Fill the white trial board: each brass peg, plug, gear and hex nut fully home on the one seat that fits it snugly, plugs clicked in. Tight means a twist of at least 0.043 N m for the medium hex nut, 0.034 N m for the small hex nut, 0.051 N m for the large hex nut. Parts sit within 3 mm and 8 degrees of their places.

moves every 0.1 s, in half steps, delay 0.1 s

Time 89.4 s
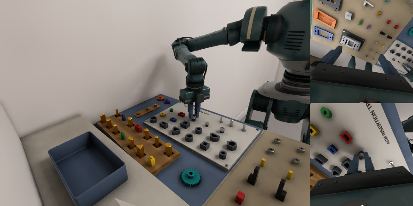C527 R534598407500600500599500512018e532538482 L605539312500600500417500556110e678499320

R502500504499616502500
R502500504499614502500
R500500503498616499500
R502500501500616500500
R502500501500616500500
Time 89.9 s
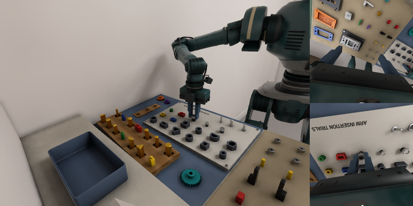C527 R534598407500600500561500421018e532538482 L605539312500600500417500556110e678499320

R502500501498616499500
R502500501500616500500
R502500501498616499500
R502500501498612499500
R502500501500602500500
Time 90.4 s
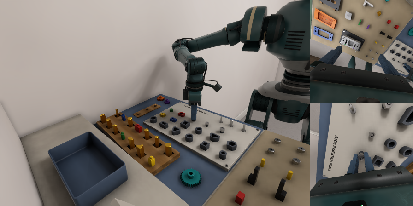C527 R534598407500600500462500407018e532539482 L605539312500600500417500555110e678499320

R502500501500588500500
R502500501500568500500
R502500501500546500511
R500500500500524500500
hold
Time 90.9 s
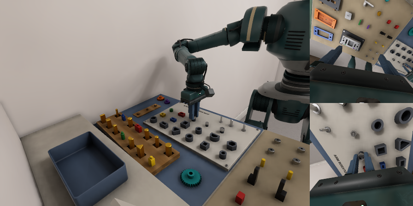C527 R534598408500600500420500440027e532540482 L605539312500600500417500556110e678499320

hold
R500500500
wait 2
R501500498498464499500
R501498498498426499500
R500498497499398502500
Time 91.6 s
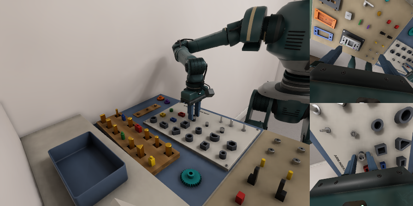C527 R534598407500600499431500427029e532540482 L605539312500600500417500556110e678499320

R500500500499386502500
R500500500500380500500
R500500500500378500500
R500500500502376501500
R502500501500376503500
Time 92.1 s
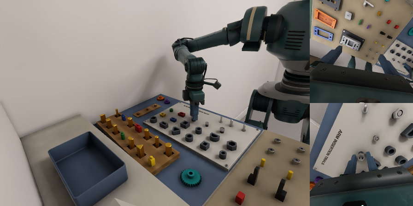C527 R534598407500600499529499404029e532539482 L605539312500600500417500556110e678499320

R502500501499376502500
R500500500500376500500
R500500500502376501500
R500500500502378501500
R499500502500378500500
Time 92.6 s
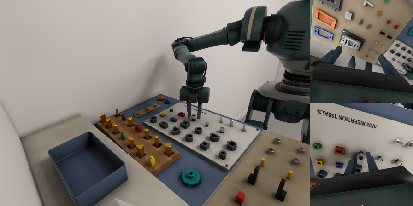C527 R534598407500600499599500485029e532538482 L605539312500600500417500556110e678499320

R499500502500378500500
R499500502499376502500
R498500499499376502500
R498500499502378501500
R500500500502376501500
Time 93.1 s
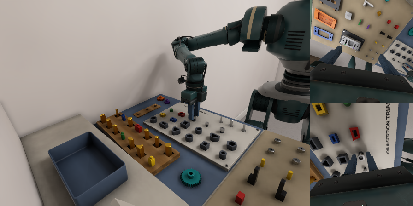C527 R534598407500600499558501582029e532537483 L605539312500600500417500556110e678499320

R500500500502376501500
R500500500500376500500
R500500497500376500500
R498500499500380500500
R500500500499394502500
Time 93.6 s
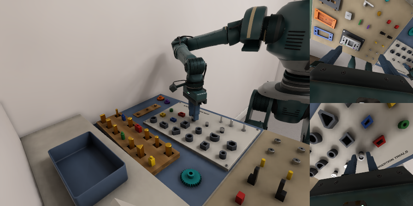C527 R533598407500600499451501587029e531536482 L605539312500600500417500555110e678499320

R500500500499412502500
R500500500502434501500
R500500500502454501480
R500500500500476500500
hold
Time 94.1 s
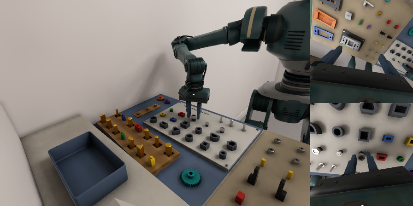C527 R533598407500600499408501540025e531536482 L605539312500600500417500555110e678499320

hold
hold
hold
R500500500500506500500
R500500500500536500500
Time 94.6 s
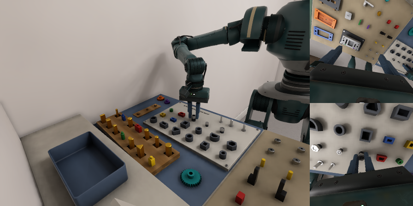C527 R534598407500600499409501541018e531536482 L605539312500600500417500555110e678499320

R500500500500570500500
R500500500500598500500
R500500500498614499500e498492499
R500500500498620499500
R500500500498622499500
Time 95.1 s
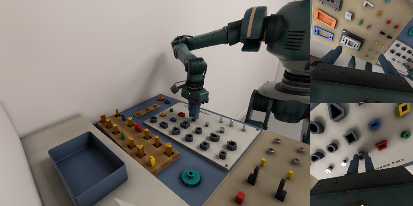C527 R533598407500600499472501596018e531535482 L605539312500600500417500555110e678499320

R500500500498624499500
R502500501498624499500
R502500501498622499500
R502500501498622499500
R502500501498624499500
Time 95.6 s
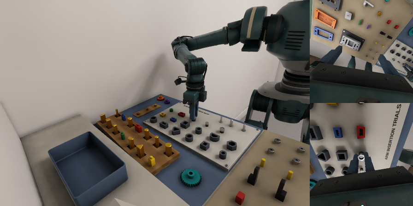C527 R534598407500600500574500567018e531537482 L605539312500600500417500555110e678499320

R502500501498624499500
R503500500498624499500
R503500500498624499500
R503500500498622499500
R503500500498622499500
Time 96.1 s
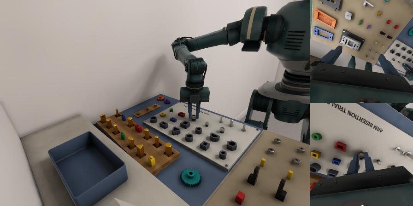C527 R534598407500600500593500462018e532538482 L605539312500600500417500556110e678499320

R501500498498624499500
R501500498498624499500
R501500498498622499500
R501500498498622499500
R501500498498624499500
